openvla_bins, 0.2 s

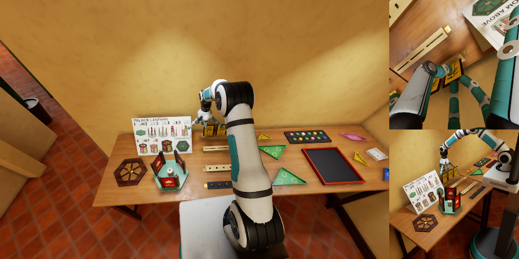R 71 -34 1025, 1 64 77, -6 -76 64, 22, tips 0 -19 147, 113 -37 129, 11 15 147, -11 16 147, -113 -37 129. Base. Camera 1816, 0 -64 -76

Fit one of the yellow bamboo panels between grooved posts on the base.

148 111 151 127 126 129 36 128 128 128 128 128 128 128 128 128 128 128 128 128 128 128 128 128 128
